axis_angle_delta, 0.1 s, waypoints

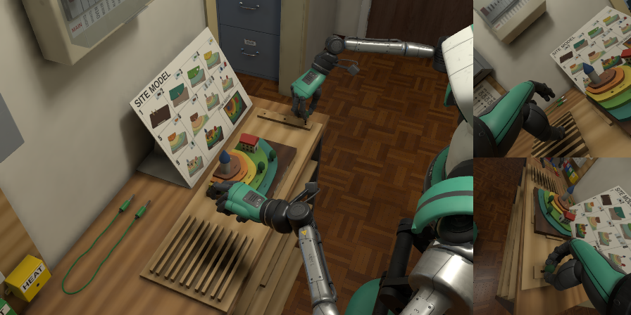R 504 -298 67, 0 0 -100, 50 87 0, 14, tips 15 31 124, 24 59 126, 6 61 125, -10 41 61, -21 40 56. L 538 174 128, 58 -8 -81, -80 13 -59, 66, tips 15 -7 124, 24 -87 126, 6 -87 125, -10 -41 66, -22 -39 60. Base. Camera 190 780 973, 33 -63 -70, -90 -43 -4

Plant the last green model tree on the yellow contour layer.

right position: 0.1 0.5 3.1; rotation: 0.07 0.00 1.00 0.5; gripper: 0.0; thumb: 0.0 0.4 -0.1; index: -0.1 -0.1 -0.1; middle: 0.0 -0.2 -0.1; ring: 0.0 0.0 0.0; little: 0.0 0.0 0.1
left position: 0.0 0.0 0.0; rotation: -0.08 0.96 0.27 0.4; gripper: 6.5; thumb: 0.0 -0.1 0.0; index: 0.0 0.0 0.0; middle: 0.0 0.0 0.0; ring: 0.0 0.0 -0.1; little: 0.0 0.0 0.0
base: 0.0 0.0 0.0
